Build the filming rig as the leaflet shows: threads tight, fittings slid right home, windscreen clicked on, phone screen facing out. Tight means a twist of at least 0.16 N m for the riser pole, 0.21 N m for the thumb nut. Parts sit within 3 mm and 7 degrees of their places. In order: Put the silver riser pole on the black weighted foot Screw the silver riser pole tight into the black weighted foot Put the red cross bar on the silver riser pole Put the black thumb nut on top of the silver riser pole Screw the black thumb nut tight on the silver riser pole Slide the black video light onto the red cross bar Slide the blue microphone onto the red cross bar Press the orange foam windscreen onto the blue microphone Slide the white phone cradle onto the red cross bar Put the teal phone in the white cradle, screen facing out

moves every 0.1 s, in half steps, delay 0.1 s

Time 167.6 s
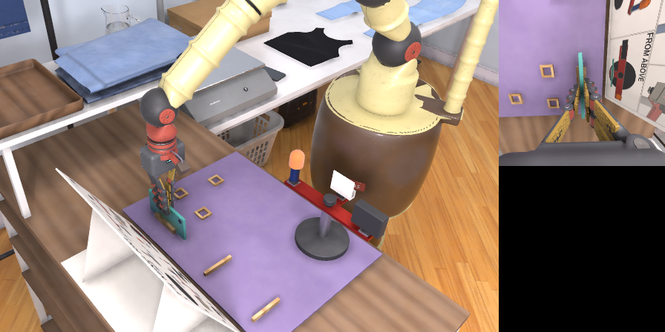C539 R456711476499600500427500432008e529578519

hold
hold
hold
R504486500
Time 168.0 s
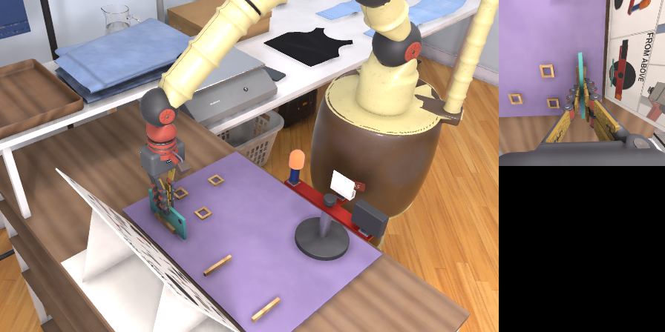C539 R456711476499600500427500432007e529578519

R504476500
R502466500
R502464502
R502468502
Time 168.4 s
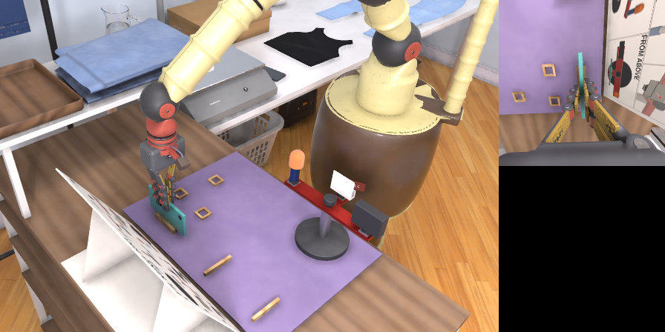C539 R457706476499600500427499432007e531575520

R502476502
R504484500
R502488500
hold
